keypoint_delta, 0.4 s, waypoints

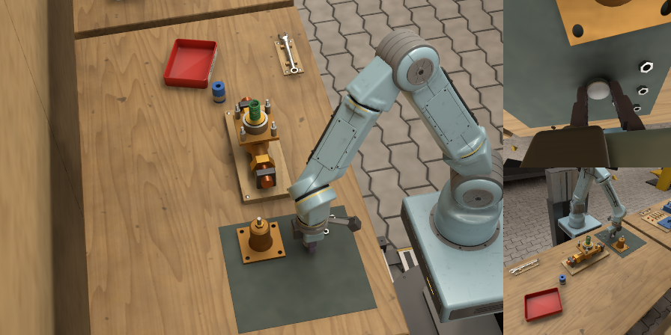R 64 1457 981, 1 100 0, -18 0 98, 30. Base. Camera 1480, -4 77 64, 100 5 0

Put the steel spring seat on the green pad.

R500501501502500487498500513 B500500500
